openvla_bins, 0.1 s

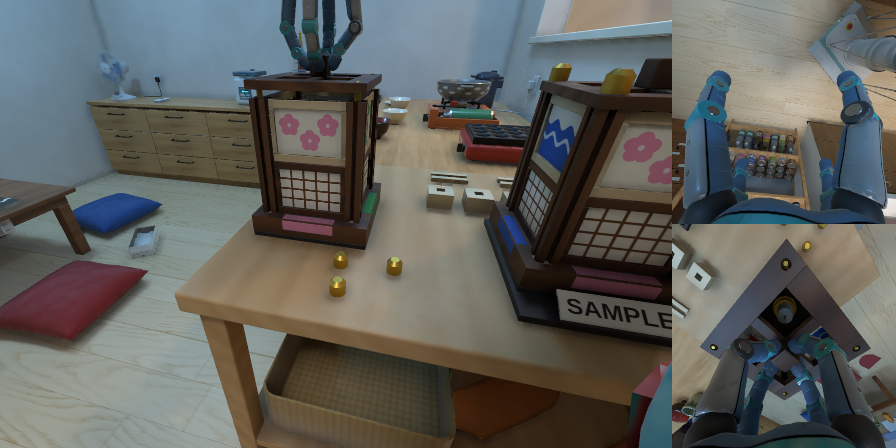R -18 -203 373, 0 86 51, -97 -12 20, 15, tips 0 -13 122, 15 0 122, 0 16 122, -14 0 123. L -479 -11 -189, 0 87 50, 76 -33 57, 126, tips 0 73 123, 73 0 123, 0 -73 123, -73 0 123. Base. Head -41 30. Camera 229, 0 -87 -50

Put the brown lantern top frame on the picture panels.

128 130 129 128 128 128 2 128 128 128 128 128 128 128 128 128 128 128 128 128 128 128 128 128 128 255 128 128 128 128 128 128 128 128 128 128 128 128 128 128 128 128 128
